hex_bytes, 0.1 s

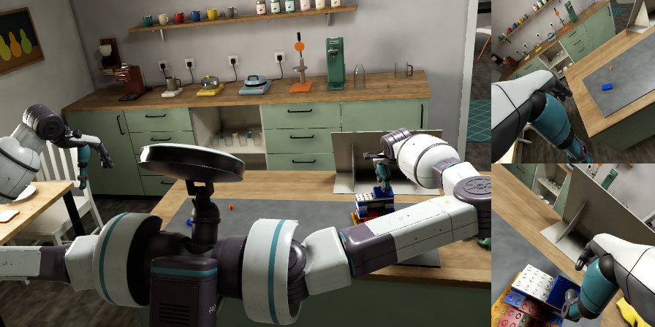R 403 834 1453, 1 100 1, 5 -1 100, 27, tips 24 25 136, 24 91 136, 9 54 92. L -558 567 1275, 0 100 0, -29 0 -96, 119, tips 21 14 152, 30 -130 154, 6 -130 154. Base. Camera 962, -5 42 90, 99 13 0

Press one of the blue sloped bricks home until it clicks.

7FD806829800800800C0D800800800800800800800800800800800800800800800000800800800800800800800800800800800800
